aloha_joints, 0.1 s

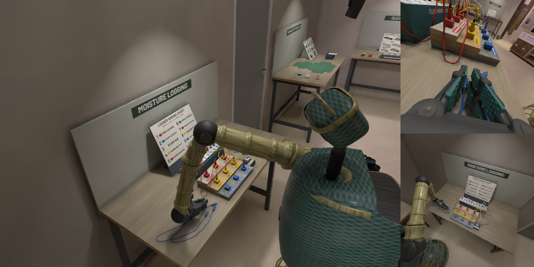R joints 113 -12 13 99 125 78 171, 619 -204 31, -26 -86 -44, -96 28 1, 12. Torso joints 732. Base. Camera 228 808 1166, 31 -80 -52, -94 -33 -5
[1.971, -0.213, 0.228, 1.721, 2.176, 1.362, 2.991, 0.10, 0.732, 0.000, 0.000, 0.000]

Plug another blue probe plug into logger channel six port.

[1.967, -0.213, 0.223, 1.719, 2.168, 1.347, 3.004, 0.00, 0.731, 0.000, 0.000, 0.000]
